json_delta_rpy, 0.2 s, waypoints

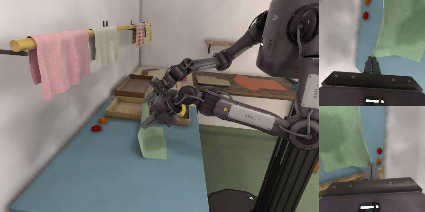R 617 -18 158, 68 28 -68, 67 14 73, 2. L 569 211 159, 73 1 -68, -67 -14 -73, 2. Base. Camera 428 891 547, 12 -91 -40, -99 -16 6

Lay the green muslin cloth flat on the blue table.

{"right": {"position": {"x": 12.5, "y": 3.0, "z": -10.6}, "rotation": {"roll": -0.2, "pitch": 0.6, "yaw": -0.1}, "grip": 0.00}, "left": {"position": {"x": 12.8, "y": 2.3, "z": -10.8}, "rotation": {"roll": -0.3, "pitch": 0.7, "yaw": 0.0}, "grip": 0.05}, "base": {"forward": -0.1, "left": 0.1, "turn_left": 0.0}}
